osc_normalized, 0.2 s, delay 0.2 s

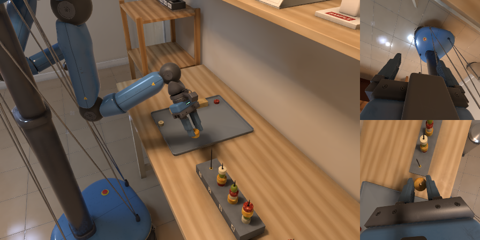R 323 -479 187, 9 -49 -87, -99 -16 -1, 31. L 180 222 132, 0 0 -100, 0 -100 0, 94. Base. Camera -166 -1077 816, 46 65 -60, 80 -60 -4

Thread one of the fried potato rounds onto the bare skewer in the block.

[0.023, -0.087, 0.000, 0.000, 0.000, 0.000, 0.36, 0.000, 0.000, 0.000, 0.000, 0.000, 0.000, -1.00, 0.000, 0.000, 0.000]
